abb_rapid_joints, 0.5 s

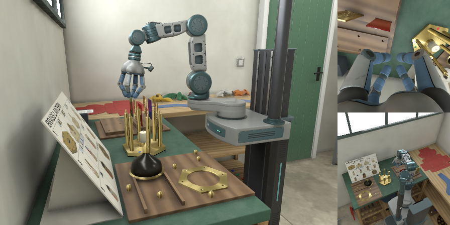R joints 35 -23 -4 112 -13 63 -62, 535 -123 210, 16 7 -98, 46 88 14, 26, tips 0 -22 157, 22 0 157, 0 22 157, -23 0 157. Torso joints 585. Base. Camera 693 1013 394, -28 -93 -24, -96 30 -1
MoveAbsJ [35.0,-23.2,-4.0,112.1,-12.6,62.8,-62.2], vmax, fine, tool0;
g_MoveTo 25.7;
Set_thumb [0.0,-22.3,157.2];
Set_index [22.3,0.0,157.2];
Set_middle [0.0,22.4,157.3];
Set_ring [-22.5,0.0,157.2];
Set_torso [585.4];
Set_base [0.0,0.0,0.0];

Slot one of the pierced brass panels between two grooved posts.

MoveAbsJ [45.8,-17.2,-0.8,112.4,-13.7,59.7,-69.7], vmax, fine, tool0;
g_MoveTo 25.9;
Set_thumb [0.0,-21.9,157.3];
Set_index [22.0,0.0,157.3];
Set_middle [0.0,21.8,157.6];
Set_ring [-22.2,0.0,157.1];
